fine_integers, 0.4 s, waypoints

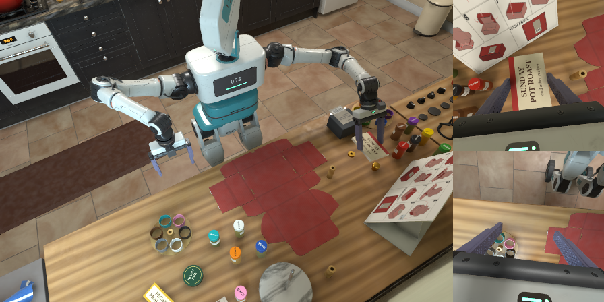R 349 -369 199, 0 0 -100, 0 100 0, 128. L 576 434 149, 50 -4 -87, -7 -100 0, 90. Base. Camera 1070 -378 1166, -58 19 -80, 40 92 -7
34886,-36897,19949,-4,-31395,38,12800,57613,43374,14909,30119,-1110,8036,8954,0,0,0

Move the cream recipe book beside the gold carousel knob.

34801,-37083,19874,-9,-31420,-2,12800,57784,43144,14971,30150,-1111,8012,8564,-1093,-64,700
